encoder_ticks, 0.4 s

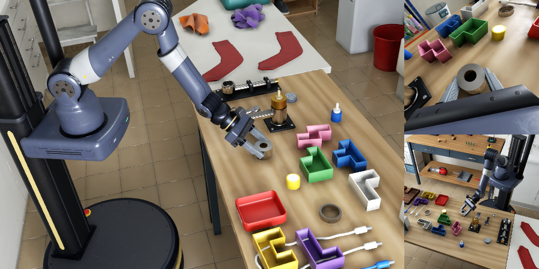R joints -6 61 92 -145 29 -19, 661 7 826, 77 -19 -60, -23 -97 0, 57. Torso joints 519. Camera 778 -1106 1750, -22 77 -60, 98 19 -10
1975,2746,3092,394,2375,1833,57,519

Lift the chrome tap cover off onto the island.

1974,2749,3092,394,2376,1833,79,519
